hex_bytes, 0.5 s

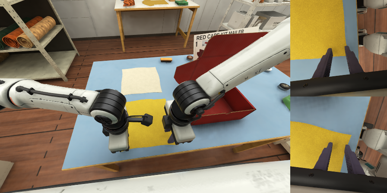R 101 447 147, 0 100 0, 16 0 -99, 36. L -79 452 125, -1 100 0, 14 0 -99, 36. Base. Head -6 52. Camera 487, 0 78 62, 100 0 0

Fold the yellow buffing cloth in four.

80983185F7FE7FC82EB878178038317F880F822B80800800800800800
